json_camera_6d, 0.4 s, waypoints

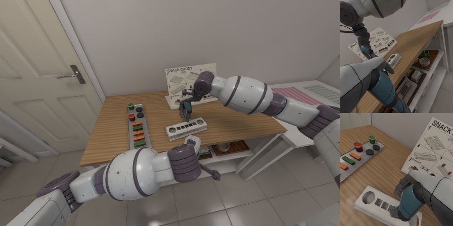R 95 25 701, -2 92 40, -33 -38 86, 39, tips 21 28 153, 30 88 155, 6 88 155. L 105 204 559, 4 65 76, -30 73 -61, 79, tips 29 8 154, 22 -130 152, 8 -54 99. Camera 1389, 0 -73 -68
{"right": {"position": [0.095, 0.025, 0.701], "rotation": [-0.944, 0.115, -0.311, -0.331, -0.380, 0.864], "gripper": 0.039, "thumb": [0.021, 0.028, 0.153], "index": [0.030, 0.088, 0.155], "middle": [0.006, 0.088, 0.155]}, "left": {"position": [0.105, 0.204, 0.559], "rotation": [0.952, 0.204, -0.227, -0.302, 0.729, -0.615], "gripper": 0.079, "thumb": [0.029, 0.008, 0.154], "index": [0.022, -0.130, 0.152], "middle": [0.008, -0.054, 0.099]}}

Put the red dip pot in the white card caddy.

{"right": {"position": [0.095, 0.025, 0.701], "rotation": [-0.944, 0.115, -0.311, -0.331, -0.379, 0.864], "gripper": 0.040, "thumb": [0.022, 0.028, 0.153], "index": [0.030, 0.088, 0.155], "middle": [0.006, 0.088, 0.155]}, "left": {"position": [0.105, 0.204, 0.560], "rotation": [0.953, 0.203, -0.227, -0.302, 0.729, -0.615], "gripper": 0.086, "thumb": [0.021, 0.014, 0.152], "index": [0.022, -0.130, 0.152], "middle": [0.008, -0.054, 0.093]}}
